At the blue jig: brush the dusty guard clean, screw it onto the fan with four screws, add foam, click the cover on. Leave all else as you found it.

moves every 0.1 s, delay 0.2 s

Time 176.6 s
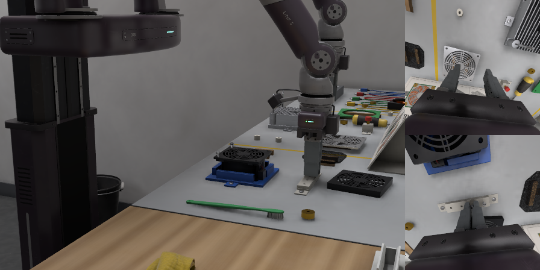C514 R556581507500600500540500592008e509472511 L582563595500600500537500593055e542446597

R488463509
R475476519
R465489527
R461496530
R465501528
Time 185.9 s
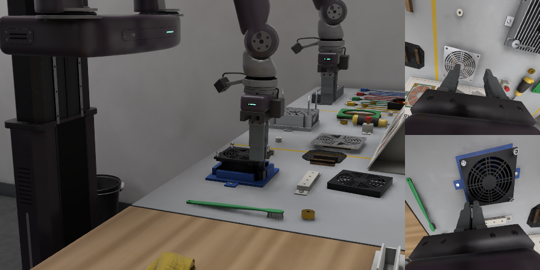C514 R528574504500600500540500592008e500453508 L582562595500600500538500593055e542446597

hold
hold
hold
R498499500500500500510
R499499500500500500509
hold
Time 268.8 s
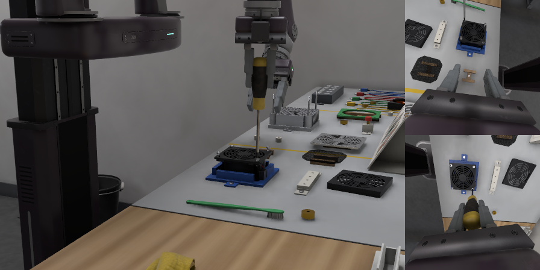C514 R528538505500600500593500464030e484426512 L535560559474574438408500539055e532450598

R499502499500560499500
R499502500500555499500
R499500500500531499500
R499498500500507500500
R499495500500498500500
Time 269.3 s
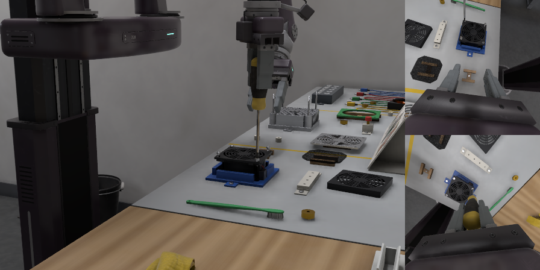C514 R528538505500600500519500402030e484426511 L535560559474574438408500539055e532450598

R499492500500495499500
R498494500500476499500
R498498500500455500500
R499499500500445500500
R500499500501443500500
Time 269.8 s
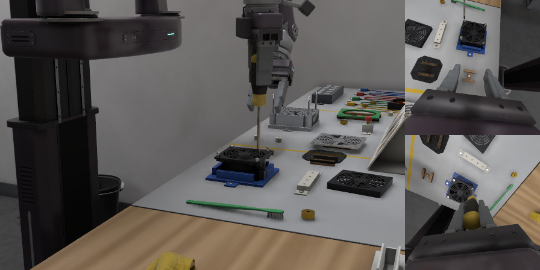C514 R527536505500600500543500410030e483425512 L535560559474574438408500539055e531449598

R499499500501442500500
R499500500500443500500
R499500500500443500500
R499499500500442500500
R499499500500442500500
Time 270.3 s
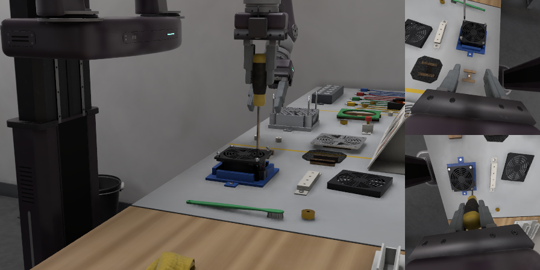C514 R528536505500600500600500493030e483425512 L535560559474574438408500539055e531449598

R498499500501442500500
R498499500501443500500
R499499500500443500500
R499500500500442500500
R499500500500442500500
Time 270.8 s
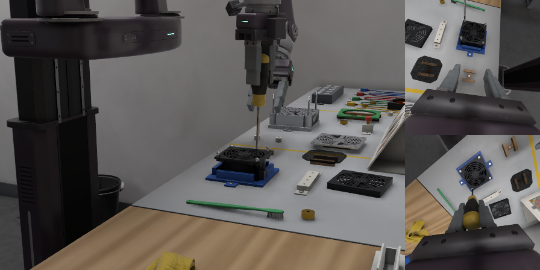C514 R528536505500600500554500584030e483425512 L535560559474574438408500539055e531450598

R499499500500443499500
R498499500500442500500
R498499500500442500500
R499499500501442500500
R499499500501443500500
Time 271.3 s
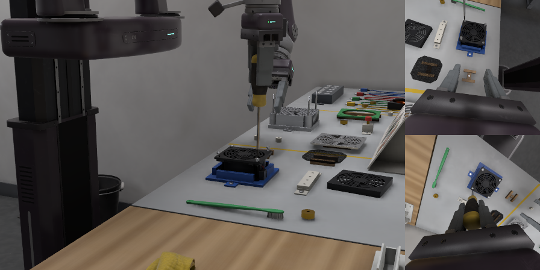C514 R527536505500600500452500588030e483425512 L535560559474574438408500539055e531450598

R499500500500443500500
R499500500500442499500
R499500500500446499500
R498503499500466500500
R498506500
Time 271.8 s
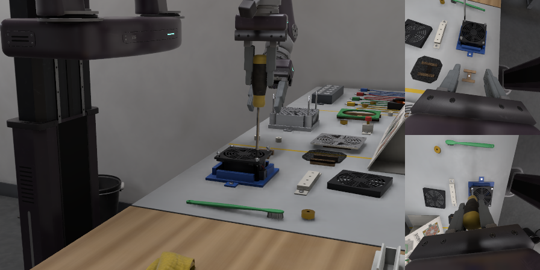C514 R528536505500600500400500501030e483425512 L535560559474574438408500539055e531450598

R499504500500498500500
R499502500
hold
hold
R499502500500525499500
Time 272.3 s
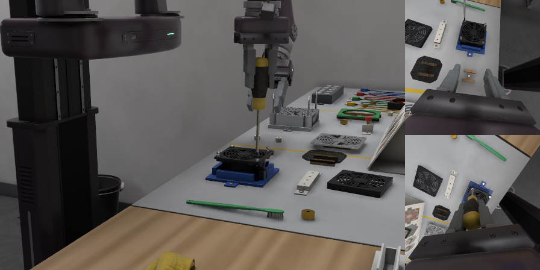C514 R528538505500600500402500480030e484426511 L535560559474574438408500539055e532450598

R498502500500549499500
R499502500500558500500
R499502500500559500500
R499502500500559500500
R498502500500560499500
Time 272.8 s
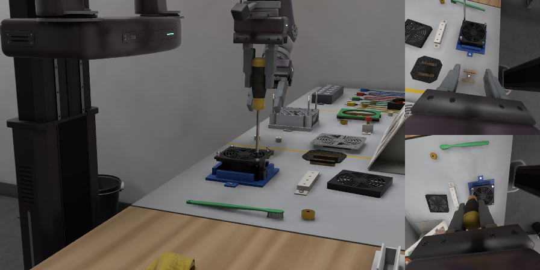C514 R528538505500600500416500554030e484426511 L535560559474574438408500539055e532450598

R498502500500560499500
R499502500500560500500
R499502500500560500500
R499502500500559500500
R499502500500559500500
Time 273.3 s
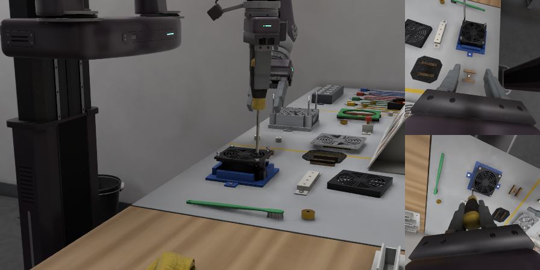C514 R528538505500600500509501600030e484426512 L535560559474574438408500539055e532450598

R499502500500560499500
R498502500500560499500
R499502500500560499500
R499502500500560499500
R499502500500560499500
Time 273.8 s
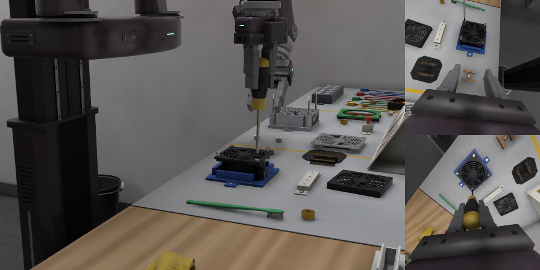C514 R528538505500600499592501538030e484426511 L535560559474574438408500539055e532450598

R499502500500560499500
R499502500500560499500
R499502500500559499500
R499502500500559499500
R499502500500560499500
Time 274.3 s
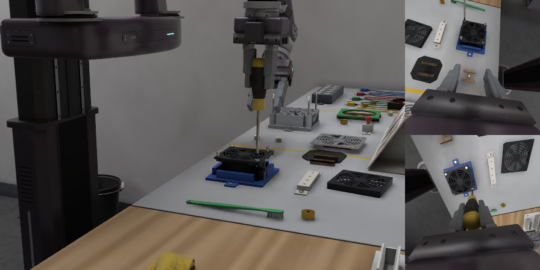C514 R528538505500600500577500436030e485426511 L535560559474574438408500539055e532450598

R499501500500555499500
R499500500500532499500
R499498500501507499500
R499495500
R499492500500495500500
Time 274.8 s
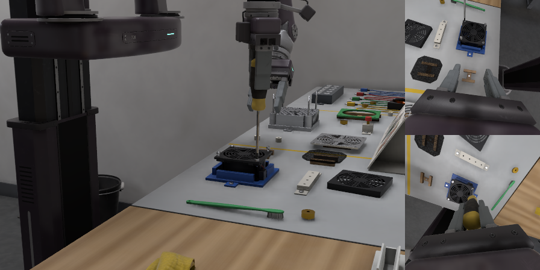C514 R527538505500600500518500402030e484426511 L535560559474574438408500539055e532450598

R499494500500478500500
R499497500500459500500
R499499500500449500500
R499500500500447500500
R499500500501447500500
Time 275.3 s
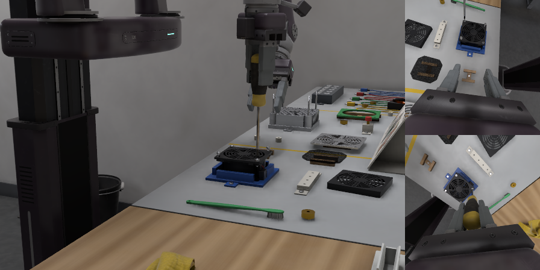C514 R528536505500600500565500424030e483425512 L535560559474574438408500539055e531449598

R499499500501448500500
R499499500501448500500
R499499500500447500500
R499499500500447499500
R498499500500447499500
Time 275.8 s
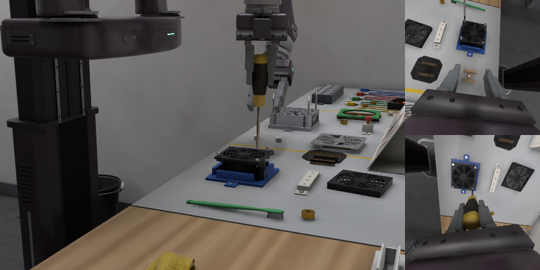C514 R528536505500600500599500511030e484425511 L535560559474574438408500539055e531449598

R498500500500448500500
R499500500500447500500
R499499500501447500500
R499499500500447500500
R499499500500447500500
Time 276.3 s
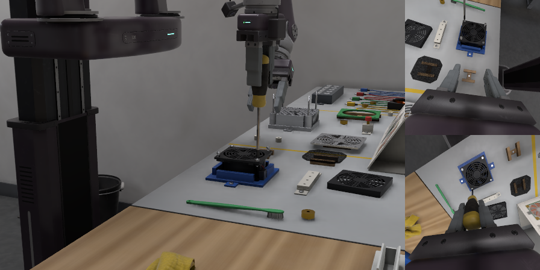C514 R528536505500600500546500589030e483425511 L535560559474574438408500539055e531450598

R498500500500451500500
R498503500500469500500
R499506500500489500500
R499505500
hold
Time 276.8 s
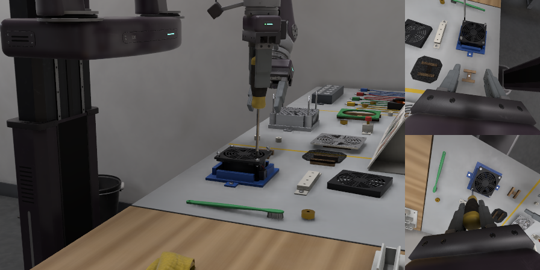C514 R528538505500600500481500598030e484426511 L535560559474574438408500539055e531450598

hold
R498501500500522500500
R498502500500545500500
R498502499500554500500
R498502499500555500500
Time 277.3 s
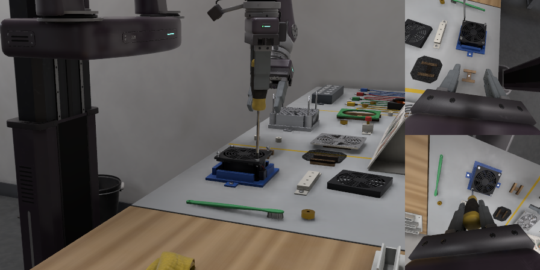C514 R528538505500600500512500599030e484426511 L535560559474574438408500539055e532450598

R499502500500555500500
R499502500500555500500
R498502500500555500500
R498502500500555500500
R499502500500556500500
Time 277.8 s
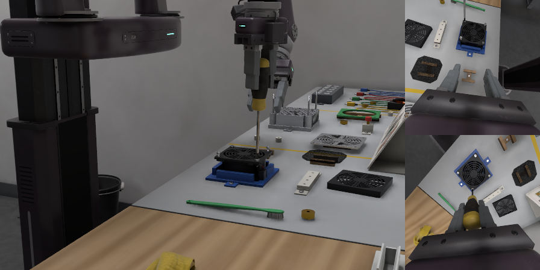C514 R528538505500600500590500545030e485427511 L535560559474574438408500539055e532450598

R499502500500554499500
R499499500500496500500
hold
hold
hold
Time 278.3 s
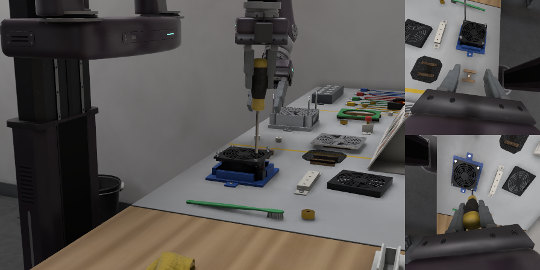C514 R528538505499600500599501510030e485427511 L535560559474574438408500539055e532450598

hold
R498499500500503500500
R498499500500506500500
R499499500
hold
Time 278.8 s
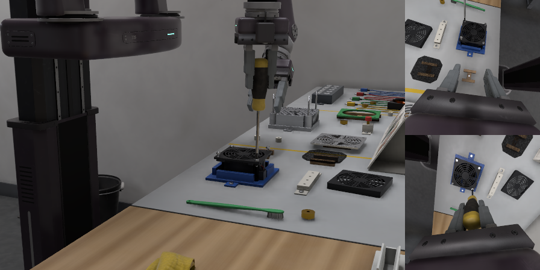C514 R527538505500600500600500506030e484426511 L535560559474574438408500539055e531449598

hold
hold
R498496500
R498492500
R498491500
R498492500500496500500
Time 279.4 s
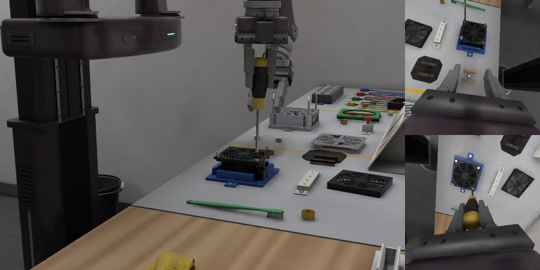C514 R527537505499600500600501505030e484426511 L535560559474574438408500539055e531450598

R495494501500477499500
R492497503500456499500
R489499504500446500500
R488499504500443501500
R489498504500443501500
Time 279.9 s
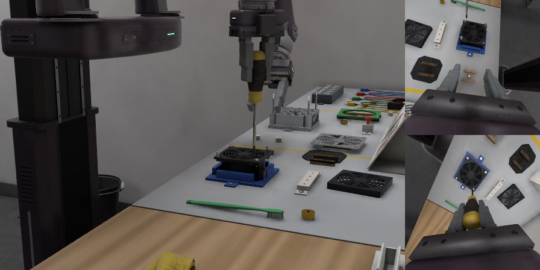C514 R525535506500600500583500556030e481423512 L535560559474574438408500539055e531450598

R489499505501443500500
R489499505501443500500
R489499504500444500500
R489499504500444500500
R489499504500443500500
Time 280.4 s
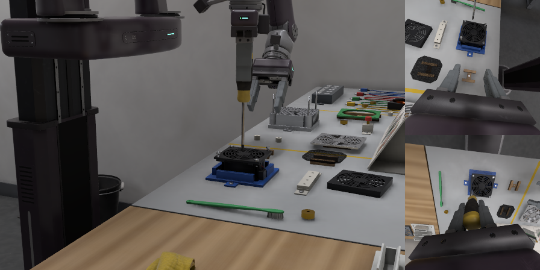C514 R519534509500600500492500600030e478421514 L535560559474574438408500539055e532450598

R489499504500443501500
R489498504500443500500
R489498504501443500500
R489499504501443500500
R489499504500444500500
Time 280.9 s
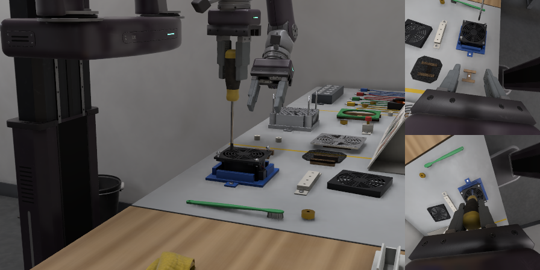C514 R514534511500600500409500542030e475419515 L535560559474574438408500539055e532450598

R489499504500444500500
R489499504500443500500
R489499503501443500500
R489499503501443500500
R490498503500447500500
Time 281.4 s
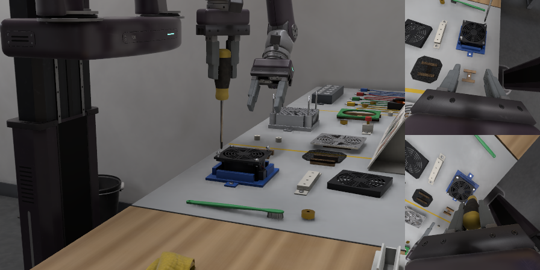C514 R509534513500600500419500442030e472418516 L535560559474574438408500539055e532450598

R493499503500467500500
R497499501500488500500
R499499500500498500500
hold
hold
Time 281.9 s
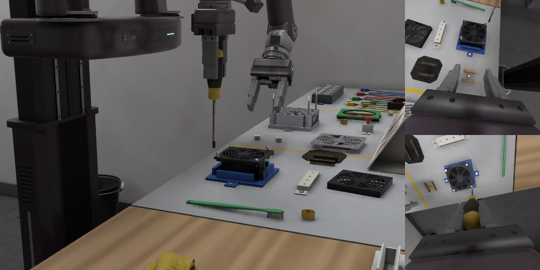C514 R506534514500600500458500409030e470417516 L535560559474574438408500539055e532450598

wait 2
R503502498
R506504497
R505503498
hold
R499502500500499499500
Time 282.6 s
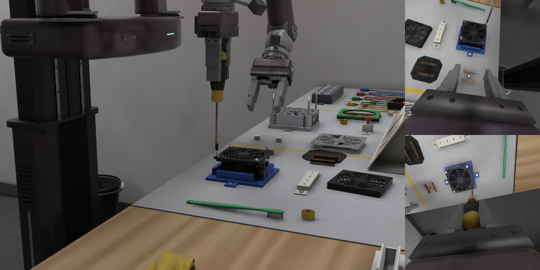C514 R508535513499600500457500410030e473418516 L535560559474574438408500539055e532450598

R498504500
R498503500500500500500
R499502500500504500500
R499502499500524500500
R499502499500546500500
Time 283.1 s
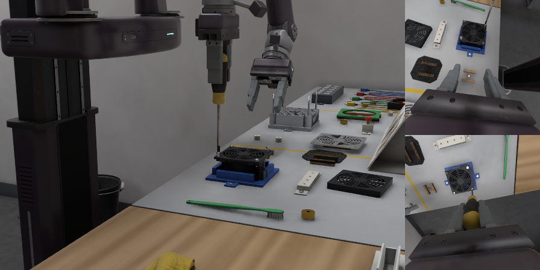C514 R508536513500600500456500410030e473419516 L535560559474574438408500539055e532450598

R498501500500557500500
R498501500500559500500
R498501500500559500500
R499501500500559500500
R499501500500558500500
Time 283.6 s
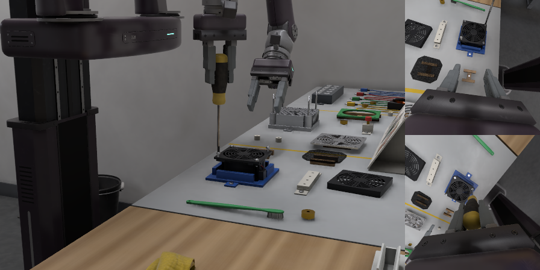C514 R508537513500600500401500486030e473419516 L535560559474574438408500539055e532450598

R499501500500559500500
R499501500500559500500
R499501500500559500500
R499501500500559500500
R499501500500556500500
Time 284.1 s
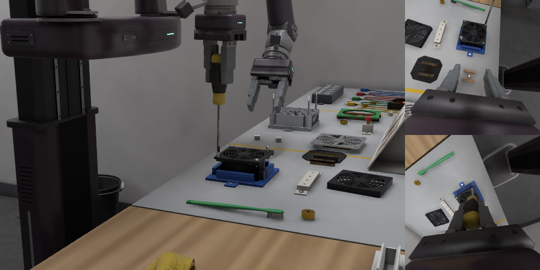C514 R508537513500600500441500581030e474419516 L535560559474574438408500539055e532450598

R498501500500543500500
R498501500500529499500
R498501500500521499500
R499501499500519500500
R499501499500520500500
